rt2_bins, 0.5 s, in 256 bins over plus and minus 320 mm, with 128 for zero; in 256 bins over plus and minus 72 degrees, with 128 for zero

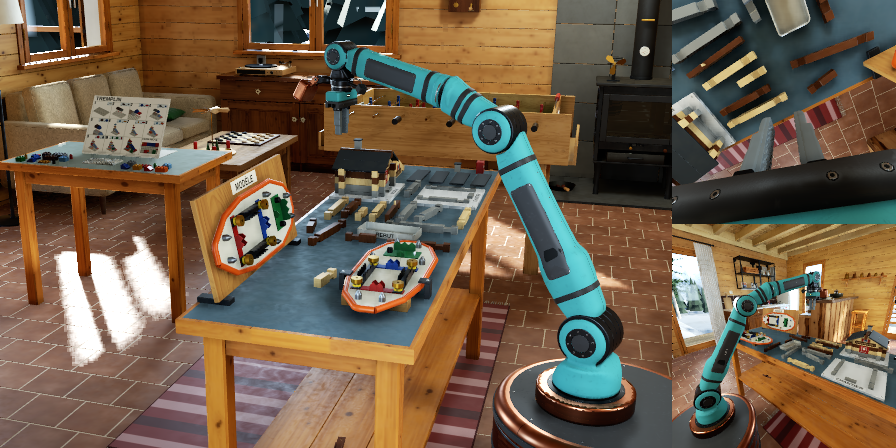R 658 -565 298, 0 0 -100, 63 78 0, 24. Base. Camera 965 1904 735, -11 -95 -28, -99 12 0

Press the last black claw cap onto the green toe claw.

0 128 128 128 128 128 128 199 124 118 128
